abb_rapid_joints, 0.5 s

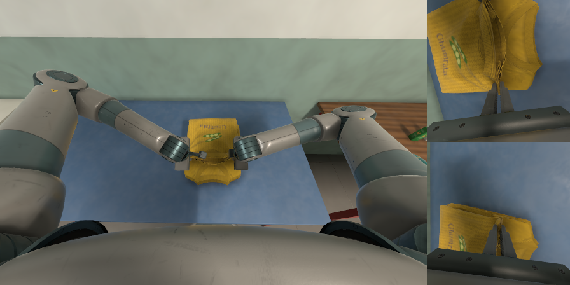R joints 69 31 -103 135 -141 93 17, 456 -105 93, 38 0 -93, -93 0 -38, 9. L joints 84 28 -122 136 40 -81 30, 454 121 92, 37 -1 -93, -93 -1 -37, 8. Torso joints 800. Base. Head 0 56. Camera 127 0 713, 56 0 -83, 0 -100 0
T_ROB_R: MoveAbsJ [68.9,30.9,-103.4,135.0,-141.3,93.3,17.1], vmax, fine, tool0;
T_ROB_R: g_MoveTo 9.0;
T_ROB_L: MoveAbsJ [84.5,28.3,-122.1,136.3,39.7,-80.6,30.3], vmax, fine, tool0;
T_ROB_L: g_MoveTo 8.1;
Set_torso [800.3];
Set_base [0.0,0.0,0.0];
Set_head [0.0,56.0];

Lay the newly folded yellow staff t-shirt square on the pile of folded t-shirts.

T_ROB_R: MoveAbsJ [66.4,30.2,-105.3,137.6,-145.8,96.2,20.0], vmax, fine, tool0;
T_ROB_R: g_MoveTo 5.8;
T_ROB_L: MoveAbsJ [81.7,27.2,-123.3,138.7,35.9,-84.6,33.6], vmax, fine, tool0;
T_ROB_L: g_MoveTo 4.7;
Set_base [-0.1,0.0,0.0];
Set_head [0.2,56.0];
